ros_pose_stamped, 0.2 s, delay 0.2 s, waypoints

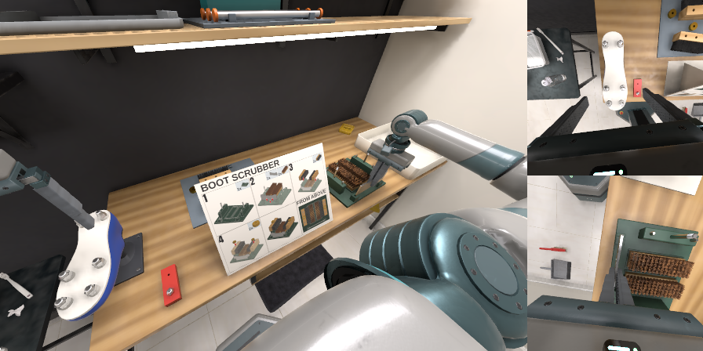R 282 -695 77, 0 0 -100, 100 -6 0, 5. L 469 200 290, 0 0 -100, 0 -100 0, 128. Base. Camera 121 -49 592, 60 -41 -69, -57 -83 0
right_pose: {position: {x: 0.2822, y: -0.6949, z: 0.0769}, orientation: {x: 0.728, y: 0.686, z: 0.002, w: 0.000}}
right_gripper: {position: 0.0046}
left_pose: {position: {x: 0.4691, y: 0.2002, z: 0.2895}, orientation: {x: -1.000, y: 0.000, z: 0.001, w: 0.001}}
left_gripper: {position: 0.1280}
base: {forward: 0.0000, left: 0.0000, turn_left: 0.000}

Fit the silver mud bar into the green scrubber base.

right_pose: {position: {x: 0.2860, y: -0.6957, z: 0.0776}, orientation: {x: 0.727, y: 0.686, z: 0.022, w: -0.019}}
right_gripper: {position: 0.0002}
left_pose: {position: {x: 0.4690, y: 0.2003, z: 0.2896}, orientation: {x: -1.000, y: 0.000, z: 0.000, w: 0.000}}
base: {forward: -0.0001, left: 0.0005, turn_left: 0.000}
